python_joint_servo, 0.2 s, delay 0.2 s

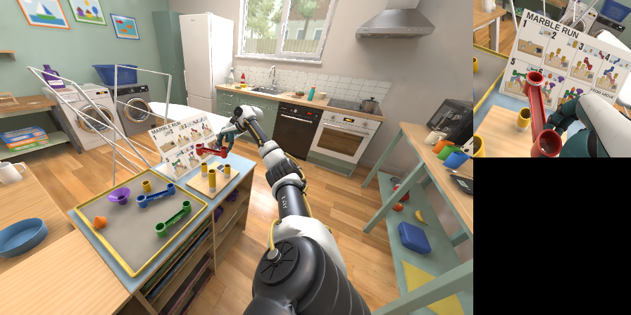R joints 42 67 66 75 -82 -7, 477 -635 1011, 4 27 -96, 99 -16 0, 28, tips 15 24 124, 24 67 125, 6 67 125, -10 43 56, -22 42 51. Torso joints 301. Base. Head -57 31. Camera 74 -82 1419, 42 -72 -56, -84 -54 6
arm.servo_j([0.732, 1.164, 1.146, 1.318, -1.432, -0.122])
arm.gripper.move(0.028)
arm.move_thumb(0.015, 0.024, 0.124)
arm.move_index(0.024, 0.067, 0.125)
arm.move_middle(0.006, 0.067, 0.125)
arm.move_ring(-0.010, 0.043, 0.056)
arm.move_little(-0.022, 0.042, 0.051)
torso.move(0.301)
base.move(0.000, 0.000, 0.000)
head.move(-1.001, 0.549)

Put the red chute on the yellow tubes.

arm.servo_j([0.796, 1.113, 0.938, 1.315, -1.444, -0.389])
arm.gripper.move(0.013)
arm.move_thumb(0.016, 0.041, 0.120)
arm.move_index(0.022, 0.058, 0.123)
arm.move_middle(0.006, 0.060, 0.123)
